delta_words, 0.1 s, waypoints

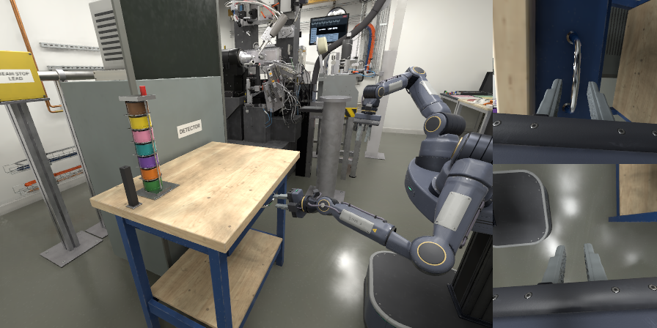R 555 315 1076, -18 97 -18, -89 -8 44, 24. L 119 520 856, -75 25 61, 23 97 -12, 34. Base. Camera 1247, -1 37 93, 100 3 0

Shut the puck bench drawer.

R right 0 L right 16 up 5 near 12 tipright 1 B500500500
